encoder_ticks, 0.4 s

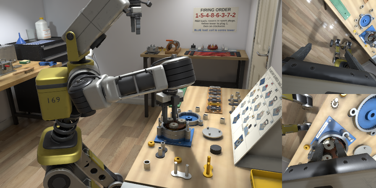R joints 109 28 -110 111 -77 75 -31, 384 -76 899, 0 0 -100, 94 34 0, 38. L joints -10 133 42 84 134 -115 24, 339 340 1229, 0 0 -100, 0 -100 0, 110. Torso joints 344. Base. Camera 54 -972 1366, 21 91 -35, 97 -24 -3
3290,2367,801,3311,1167,2897,1690,38,1938,3557,2524,3005,3571,738,2326,110,344,0,0,2048

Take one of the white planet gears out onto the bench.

3298,2368,809,3310,1178,2907,1688,32,1938,3557,2524,3005,3571,738,2327,110,344,0,0,2048
